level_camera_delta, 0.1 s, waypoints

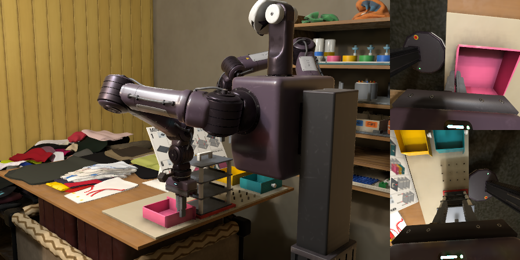R 125 298 1554, 0 100 0, 70 -1 -71, 36. L -45 508 1317, 0 100 0, -69 0 72, 2. Base. Camera 554, 0 17 99, 100 0 0

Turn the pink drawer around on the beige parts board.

R500500500501500500500 L494483494499500501498 B501500500
